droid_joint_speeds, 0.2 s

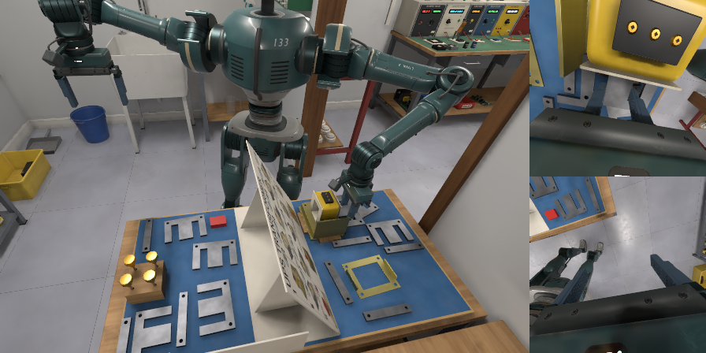R joints 142 68 -124 108 -69 99 15, 387 -352 356, -1 0 -100, 36 -93 -1, 110. L joints 84 79 -116 124 -110 65 -16, 310 338 56, -1 0 -100, -91 -41 1, 40. Torso joints 491. Base. Camera 935 188 693, -74 -14 -66, -22 98 4

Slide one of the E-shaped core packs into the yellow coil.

[0.00, 0.00, 0.00, 0.00, 0.00, 0.00, 0.00, 0.00, -0.03, -0.22, 0.05, 0.00, -0.01, 0.04, 0.22, 0.74, 0.000, 0.000, 0.000, 0.00]
